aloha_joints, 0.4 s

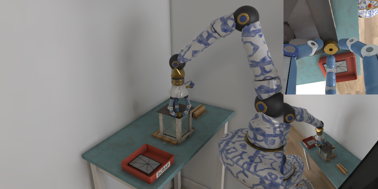R joints 21 18 32 116 -12 49 -118, 449 46 172, -1 0 -100, -71 70 1, 31, tips 0 -24 147, 20 12 147, -20 11 146. Torso joints 537. Base. Camera -167 1001 773, 61 -69 -40, -77 -64 -7
[0.360, 0.318, 0.552, 2.021, -0.212, 0.864, -2.052, 0.21, 0.000, -0.024, 0.147, 0.020, 0.012, 0.147, -0.020, 0.011, 0.146, 0.537, 0.000, 0.000, 0.000]

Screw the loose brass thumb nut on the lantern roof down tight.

[0.469, 0.352, 0.685, 2.024, -0.280, 0.868, -2.672, 0.14, 0.000, -0.017, 0.147, 0.016, 0.008, 0.147, -0.015, 0.009, 0.146, 0.537, 0.000, 0.000, 0.000]
